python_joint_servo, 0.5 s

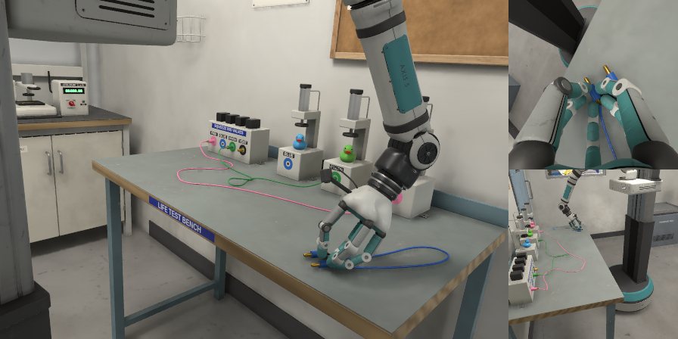R joints 36 82 70 0 62 1, 417 -255 23, -45 33 -83, 66 -50 -56, 22, tips 0 -19 147, 17 -5 147, 12 16 147, -11 15 146, -18 -6 147. Torso joints 895. Base. Camera -188 -505 358, 78 57 -27, 60 -80 7
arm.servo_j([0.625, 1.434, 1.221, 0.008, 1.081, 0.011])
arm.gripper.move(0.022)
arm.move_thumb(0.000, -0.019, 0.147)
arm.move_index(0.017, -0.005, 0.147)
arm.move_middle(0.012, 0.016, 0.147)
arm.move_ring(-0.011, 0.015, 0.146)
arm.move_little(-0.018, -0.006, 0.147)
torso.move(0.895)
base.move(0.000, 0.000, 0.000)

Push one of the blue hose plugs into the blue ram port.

arm.servo_j([0.625, 1.440, 1.216, 0.008, 1.080, 0.011])
arm.gripper.move(0.000)
arm.move_thumb(0.000, -0.011, 0.144)
arm.move_index(0.007, -0.002, 0.143)
arm.move_middle(0.006, 0.008, 0.143)
arm.move_ring(-0.005, 0.007, 0.143)
arm.move_little(-0.009, -0.003, 0.143)
